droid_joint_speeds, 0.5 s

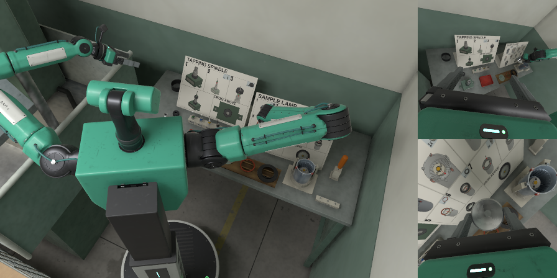R joints 13 109 -52 128 -123 55 113, 337 -574 1024, 13 -32 -94, -92 -40 0, 74. L joints 126 44 -117 113 135 -29 173, 562 43 1346, 23 -78 -58, -85 -45 27, 110. Torso joints 790. Base. Camera -562 -188 2283, 59 -5 -81, -9 -100 -1

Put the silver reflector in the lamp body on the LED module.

[0.07, 0.37, -0.64, -0.19, 0.07, -0.59, 0.20, 0.42, 0.00, 0.00, 0.00, 0.00, 0.00, 0.00, 0.00, 0.00, 0.000, 0.000, 0.000, 0.000]
